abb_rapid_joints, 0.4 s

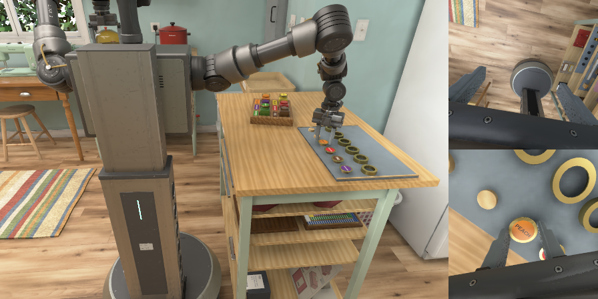R joints 42 127 -85 110 -48 14 -68, 92 -696 871, 0 0 -100, -54 -84 0, 43. L joints 145 16 -133 83 -77 54 142, 535 235 1181, 0 0 -100, 0 -100 0, 110. Torso joints 662. Base. Camera -893 -234 1390, 87 -5 -49, -6 -100 1
T_ROB_R: MoveAbsJ [41.8,126.8,-84.8,110.1,-47.6,13.6,-67.5], vmax, fine, tool0;
T_ROB_R: g_MoveTo 43.0;
T_ROB_L: MoveAbsJ [145.0,15.5,-133.3,82.6,-77.2,54.4,142.2], vmax, fine, tool0;
T_ROB_L: g_MoveTo 110.0;
Set_torso [662.5];
Set_base [0.0,0.0,0.0];

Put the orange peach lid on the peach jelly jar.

T_ROB_R: MoveAbsJ [39.7,128.8,-78.7,111.5,-50.8,16.1,-65.5], vmax, fine, tool0;
T_ROB_R: g_MoveTo 40.7;
T_ROB_L: MoveAbsJ [145.0,15.6,-133.3,82.6,-77.2,54.4,142.2], vmax, fine, tool0;
